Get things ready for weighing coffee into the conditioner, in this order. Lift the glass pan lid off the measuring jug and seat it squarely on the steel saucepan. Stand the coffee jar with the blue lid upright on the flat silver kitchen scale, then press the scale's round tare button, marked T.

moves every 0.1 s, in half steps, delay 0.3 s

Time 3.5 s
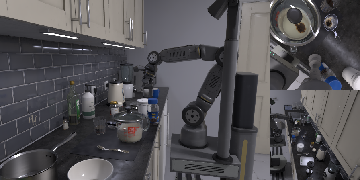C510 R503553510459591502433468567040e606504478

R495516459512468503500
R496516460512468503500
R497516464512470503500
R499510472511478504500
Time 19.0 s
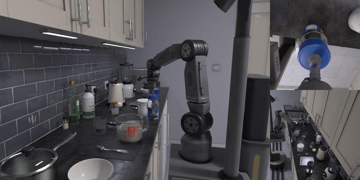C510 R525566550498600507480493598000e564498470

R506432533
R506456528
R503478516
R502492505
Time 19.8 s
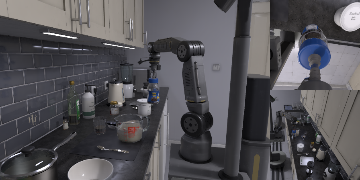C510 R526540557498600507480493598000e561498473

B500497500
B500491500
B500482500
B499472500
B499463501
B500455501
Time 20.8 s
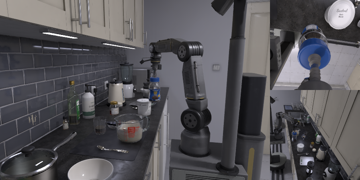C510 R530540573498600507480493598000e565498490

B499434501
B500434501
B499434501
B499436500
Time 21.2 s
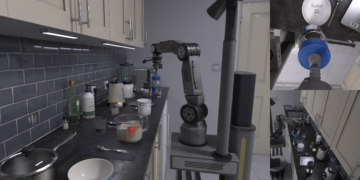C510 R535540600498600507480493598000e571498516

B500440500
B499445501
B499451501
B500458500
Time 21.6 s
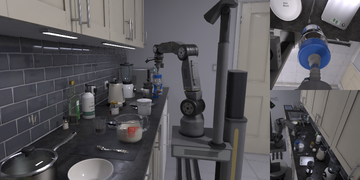C510 R542540629497600507480493598000e577498545

B500466500
B499475500
B499484500
hold
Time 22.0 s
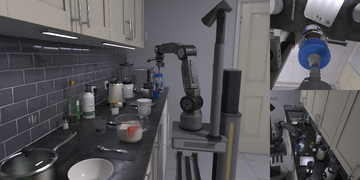C510 R546540651498600507480493598000e582498567

hold
hold
hold
hold
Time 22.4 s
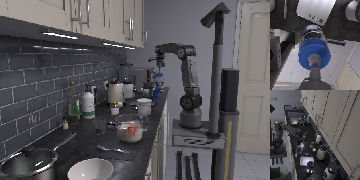C510 R548540658498600507480493598000e584498574

hold
R479500507500498500500
R454504514500494500500
R431516522500490500500
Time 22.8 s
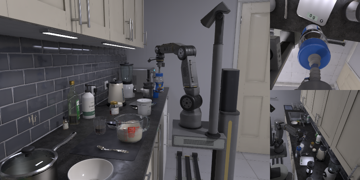C510 R548540657498600507480493598000e584498574

R419528525500488500500
R414536527500488500500
R414540527501488502500
R415540526501488502500
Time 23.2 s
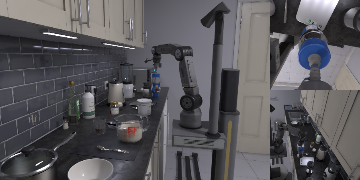C510 R541541660498600506477493597000e578500579

R415540526503488501500
R434542523502490499500
R456544515500494500500
R479542507501496502500
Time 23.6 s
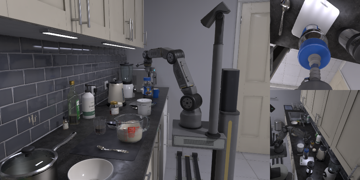C510 R520551667497600506467493594000e566506589

R492538501
R500528500500500500500
R502520499
R502514499
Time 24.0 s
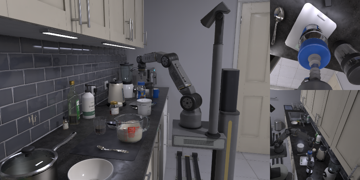C510 R509561671496600506461493592000e559511594

R502514499500500500530
hold
hold
R500502500
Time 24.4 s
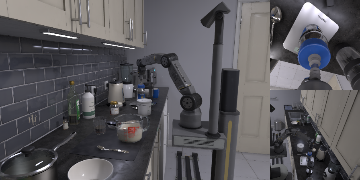C510 R509567670497600506461493592000e558511594

R500502500
hold
hold
hold
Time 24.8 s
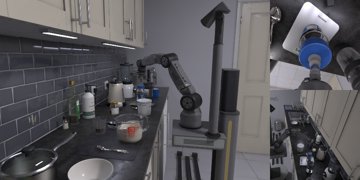C510 R509568670497600506461493592040e558511594

R504480498
R512462497503496501500
R535464495509488500500
R556476493513480501500
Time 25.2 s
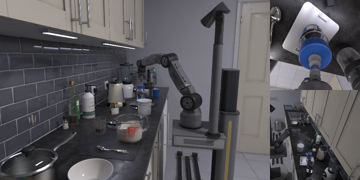C510 R509568670497600506461493592040e558511594

R570488491517476499500
R574502489519474498500
R568518490520472500500
R558530492520472500500
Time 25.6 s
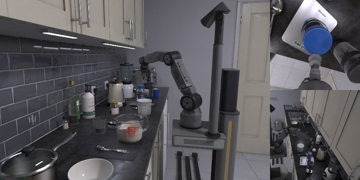C510 R516561669495599512454487588040e564507589

R548544494519472498500
R537556495519472498500
R529566496520472500500
R523574497520472500500
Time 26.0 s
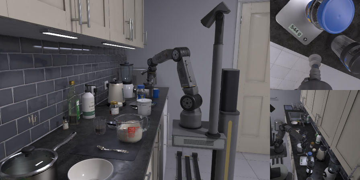C510 R530564667492597524438477575040e576500579

R519576498519474498500
R516570497517476499500
R513556499513480501500
R508538499509486500500
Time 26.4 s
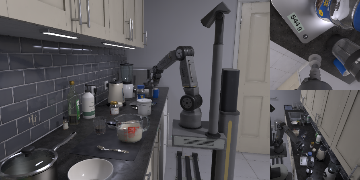C510 R537577666486592535424467556040e581499576

R504520500504494500500
hold
hold
hold
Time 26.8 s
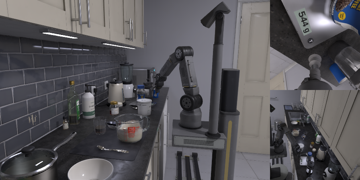C510 R541591666480588543416462538040e580500578

R495518509500498500500
R491536519
R488546523
R487544521
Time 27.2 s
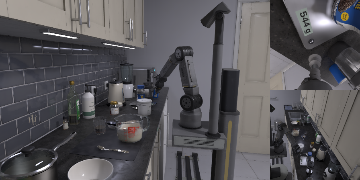C510 R541593666479587544415461536040e580500578

R489538520
R492532517
R494524511
R495518509
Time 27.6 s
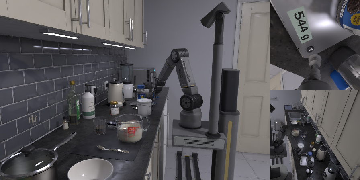C510 R539602671479588544415462536040e575503587

R497516508
R497516508
hold
R498504501
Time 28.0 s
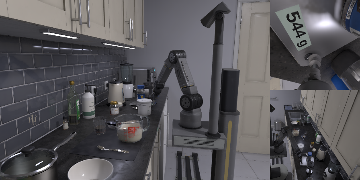C510 R537608674479587544415462536040e572505592

hold
hold
R505488491
R510470483
R511458475
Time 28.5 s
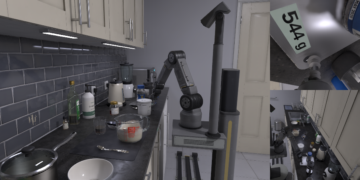C510 R537609675479587544415461535040e571506594

R508452474500502500500
R505452467
R504450463
R500444454
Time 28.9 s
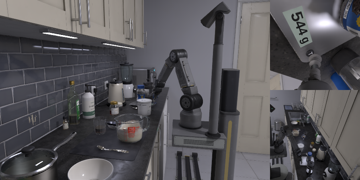C510 R538605672479587544415462535040e574503588

R496438445
R494440441
R493446449
R493458459
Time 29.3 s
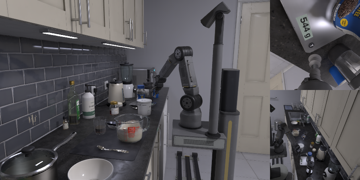C510 R539592663479587544415461536040e580499576

R494470472
R496486486
R498496496
hold
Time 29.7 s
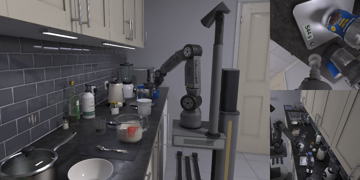C510 R538580652479587544415461536040e592497565

hold
hold
hold
hold
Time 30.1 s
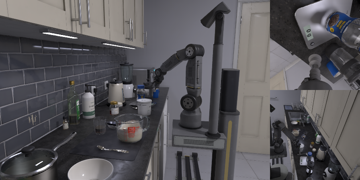C510 R537578650479587544415462536040e593497564

hold
hold
hold
hold
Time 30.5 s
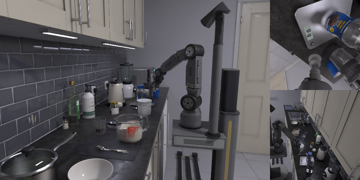C510 R537578650479587544415462536040e593497564

hold
hold
hold
hold
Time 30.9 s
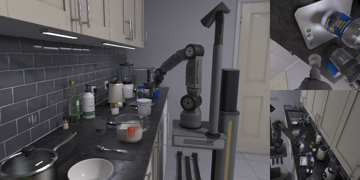C510 R537578650479587544415462536040e593497564

done
